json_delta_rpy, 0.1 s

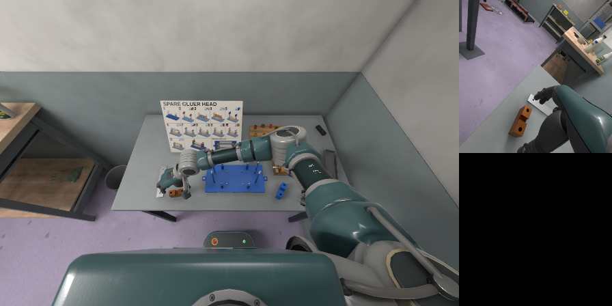R 327 235 109, 0 0 -100, -13 99 0, 92, tips 15 -7 124, 24 100 125, 6 100 125, -10 40 66, -21 39 60. Base. Head 0 60. Camera 121 -1 772, 50 0 -86, 0 -100 0

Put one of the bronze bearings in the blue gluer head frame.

{"arm": {"position": {"x": 0.2, "y": 1.5, "z": -9.1}, "rotation": {"roll": -0.1, "pitch": -0.1, "yaw": 0.7}, "grip": 0.95}}
